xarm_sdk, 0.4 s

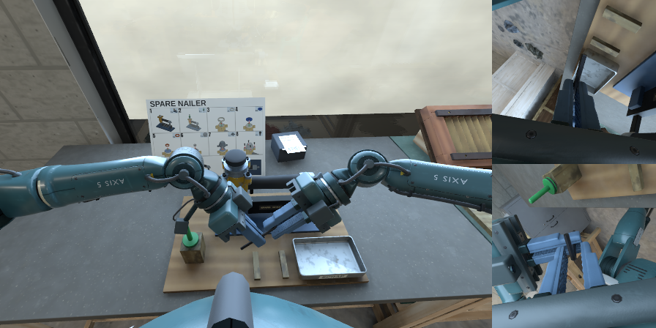R 336 -72 209, -20 80 -56, -27 -60 -76, 18. L 327 -41 188, -25 -61 -75, 95 0 -32, 5. Base. Head -3 42. Camera 112 -5 591, 74 -4 -67, -5 -100 0
right.set_servo_cartesian([335.5, -71.8, 208.9, -126.7, 19.6, 0.1])
right.set_gripper_position(142)
left.set_servo_cartesian([327.1, -40.8, 188.1, -157.0, 35.0, 104.0])
left.set_gripper_position(36)
base.move(0.0, 0.0, 0.0)
head.move(-3.0, 42.3)

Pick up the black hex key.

right.set_servo_cartesian([334.7, -66.7, 205.0, -126.7, 19.6, 0.0])
left.set_servo_cartesian([327.2, -40.7, 188.0, -157.0, 35.1, 104.0])
left.set_gripper_position(33)
base.move(-0.2, 0.1, 0.0)
